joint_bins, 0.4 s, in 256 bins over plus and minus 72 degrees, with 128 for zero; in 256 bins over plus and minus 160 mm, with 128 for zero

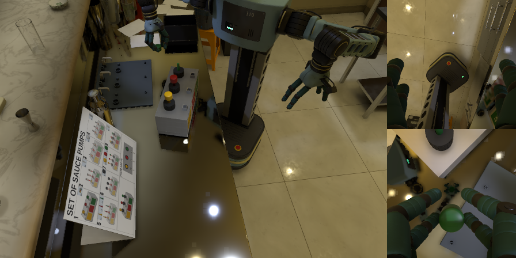R joints 119 103 -102 135 -73 91 -124, 327 -312 231, 11 28 -95, 93 -37 0, 23, tips 18 -19 131, 19 19 131, -19 22 132, -19 -22 132. L joints 125 72 -100 99 -75 112 -15, 422 379 338, 0 0 -100, 73 -69 0, 112, tips 19 66 131, 19 -66 131, -19 -66 131, -19 66 131. Torso joints 690. Base. Camera 1162 379 1000, -52 -31 -80, -51 86 0

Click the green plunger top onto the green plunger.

124 93 130 121 141 121 111 52 128 128 128 128 128 128 128 126 127 128 130 127 128 128 128 128 128 128 128 255 128 128 128 128 128 128 128 128 128 128 128 128 128 128 128 128
